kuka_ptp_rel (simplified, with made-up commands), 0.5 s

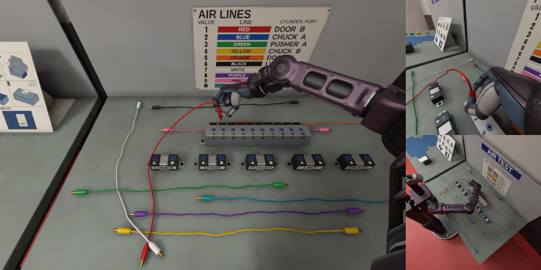R joints 87 42 -93 85 125 -48 5, 533 -48 151, -41 49 -77, 80 59 -5, 5, tips 14 25 91, 15 47 93, 5 38 53, -9 36 46, -19 35 42. Torso joints 677. Base. Head 0 50. Camera 131 -5 533, 64 0 -77, 0 -100 0

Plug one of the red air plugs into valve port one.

PTP_REL {A1 -0.34, A2 -0.06, A3 0.27, A4 -0.77, A5 0.43, A6 -0.41, A7 -0.76}
GRIP(0.0)
SET_base({forward 2.5, left -3.2, turn_left 0.01})
